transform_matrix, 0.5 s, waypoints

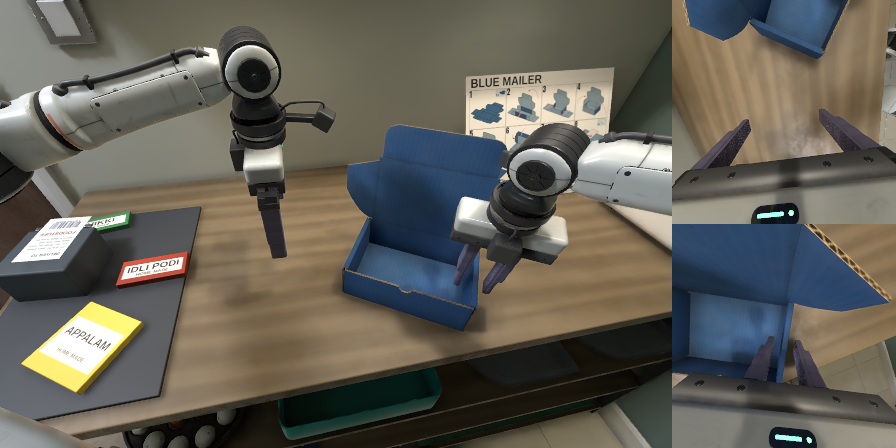R 529 -83 56, 15 1 -99, -2 -100 -1, 36. L 487 262 125, 10 6 -99, -87 -48 -11, 128. Base. Head 20 42. Camera 149 29 473, 70 26 -67, 34 -94 0
right matrix: 0.988 -0.020 0.152 0.529 -0.021 -1.000 0.006 -0.083 0.152 -0.009 -0.988 0.056; gripper: 0.036
left matrix: 0.488 -0.868 0.096 0.487 -0.873 -0.484 0.061 0.262 -0.007 -0.113 -0.994 0.125; gripper: 0.128
base: 0.000 0.000 0.000
head: 0.351 0.732

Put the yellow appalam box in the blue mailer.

right matrix: 0.977 0.123 0.173 0.529 0.117 -0.992 0.048 -0.091 0.177 -0.027 -0.984 0.148; gripper: 0.039
left matrix: 0.884 -0.466 0.036 0.371 -0.468 -0.883 0.043 0.365 0.012 -0.055 -0.998 0.110
